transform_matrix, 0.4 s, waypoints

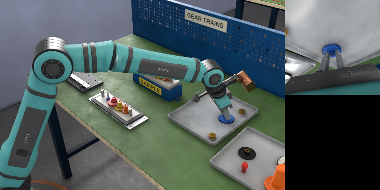R 593 -707 27, 23 -30 -93, 80 60 0, 20. Camera -459 -861 834, 74 37 -56, 42 -91 -5
matrix: -0.557 0.800 0.226 0.593 0.741 0.601 -0.300 -0.707 -0.375 0.000 -0.927 0.027; gripper: 0.020

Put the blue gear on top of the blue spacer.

matrix: -0.557 0.800 0.226 0.592 0.741 0.601 -0.300 -0.706 -0.375 0.001 -0.927 0.047; gripper: 0.000
